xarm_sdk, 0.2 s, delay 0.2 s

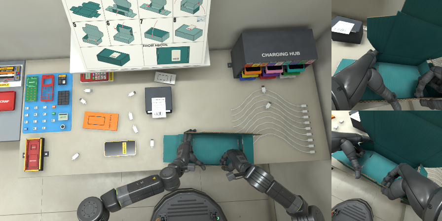R 422 -123 871, -20 33 -92, 98 3 -20, 2, tips 15 29 124, 23 46 123, 5 46 122, -10 43 56, -22 42 51. L 488 -32 866, 4 -77 -64, -98 -14 12, 96, tips 19 38 105, 20 -130 107, 5 -131 108, -9 -33 67, -19 -31 69. Base. Camera 421 124 1984, 22 -1 -98, -6 -100 0
right.set_servo_cartesian([422.0, -122.9, 871.4, -167.8, -19.0, 87.8])
right.set_gripper_position(21)
right.move_thumb(15.4, 28.8, 123.9)
right.move_index(22.7, 46.0, 123.5)
right.move_middle(5.4, 46.2, 122.2)
right.move_ring(-10.0, 43.0, 55.5)
right.move_little(-22.0, 42.0, 50.8)
left.set_servo_cartesian([487.8, -32.5, 866.0, 169.3, -49.6, -73.4])
left.set_gripper_position(850)
left.move_thumb(18.6, 37.7, 105.0)
left.move_index(20.2, -130.3, 106.6)
left.move_middle(5.0, -130.8, 107.7)
left.move_ring(-9.3, -32.9, 66.5)
left.move_little(-18.8, -30.5, 69.4)
base.move(0.0, 0.0, 0.0)

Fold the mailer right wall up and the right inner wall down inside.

right.set_servo_cartesian([422.3, -122.9, 871.4, -167.8, -19.1, 87.8])
right.set_gripper_position(227)
right.move_thumb(15.3, 23.1, 124.2)
right.move_index(23.9, 63.1, 125.0)
right.move_middle(6.3, 63.6, 125.2)
right.move_ring(-10.0, 40.3, 61.8)
right.move_little(-21.6, 40.2, 55.4)
left.set_servo_cartesian([488.1, -32.5, 861.2, 170.3, -49.3, -74.0])
left.move_thumb(13.9, 35.7, 106.0)
left.move_index(21.4, -129.6, 107.3)
left.move_middle(4.7, -130.9, 108.0)
left.move_ring(-9.7, -33.0, 67.2)
left.move_little(-17.8, -31.5, 66.4)
